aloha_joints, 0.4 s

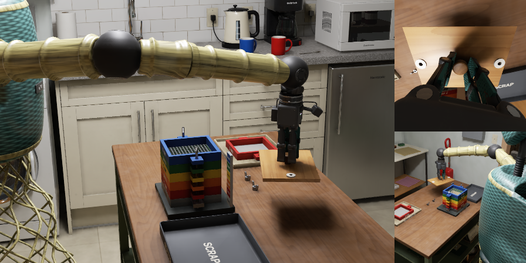R joints 100 24 67 61 108 79 -133, 966 -169 176, -1 0 -100, -23 -97 0, 29. Torso joints 680. Base. Camera 900 -1758 771, -11 94 -32, 99 11 -2
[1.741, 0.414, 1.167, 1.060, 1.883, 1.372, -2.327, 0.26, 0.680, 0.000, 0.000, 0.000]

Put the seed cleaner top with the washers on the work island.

[1.668, 0.370, 1.161, 0.957, 1.871, 1.331, -2.356, 0.00, 0.680, 0.000, 0.000, 0.000]
